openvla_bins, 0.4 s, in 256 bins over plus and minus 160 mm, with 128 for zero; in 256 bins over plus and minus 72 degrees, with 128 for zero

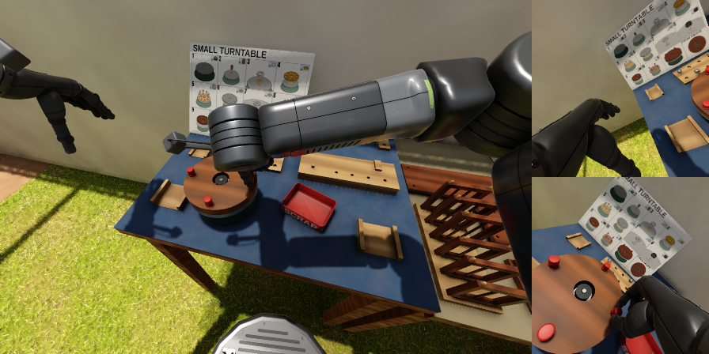R -37 2 463, 1 65 76, 10 -75 65, 3, tips 15 34 124, 16 59 126, 6 44 69, -10 40 61, -21 40 56. L -372 -101 414, 2 65 76, -10 75 -65, 96, tips 15 12 123, 21 -106 124, 4 -106 125, -13 -107 122, -28 -104 102. Base. Head 6 40. Camera 465, -1 -65 -76

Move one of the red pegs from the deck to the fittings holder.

128 118 117 128 128 128 0 128 128 128 128 128 128 128 128 124 128 129 125 127 129 125 128 128 128 128 128 128 255 128 128 128 128 128 128 128 128 128 128 128 128 128 128 128 128 128 128 128 128
